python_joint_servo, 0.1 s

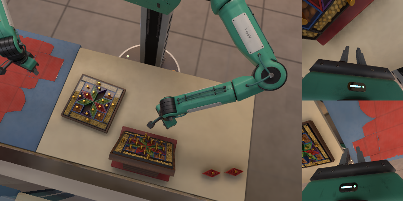R joints 83 66 -107 103 -98 68 -136, 531 -406 153, 0 0 -100, -8 -100 0, 24. L joints 78 49 -110 105 73 -64 20, 515 262 89, 0 0 -100, -66 -75 0, 24. Torso joints 789. Base. Camera 806 247 1139, -33 -7 -94, -35 93 5
right.servo_j([1.455, 1.143, -1.875, 1.790, -1.715, 1.179, -2.381])
right.gripper.move(0.024)
left.servo_j([1.353, 0.863, -1.924, 1.834, 1.268, -1.117, 0.343])
left.gripper.move(0.024)
torso.move(0.789)
base.move(0.000, 0.000, 0.000)

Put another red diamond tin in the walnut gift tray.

right.servo_j([1.456, 1.143, -1.874, 1.790, -1.715, 1.180, -2.381])
left.servo_j([1.360, 0.947, -1.921, 1.789, 1.308, -1.098, 0.205])
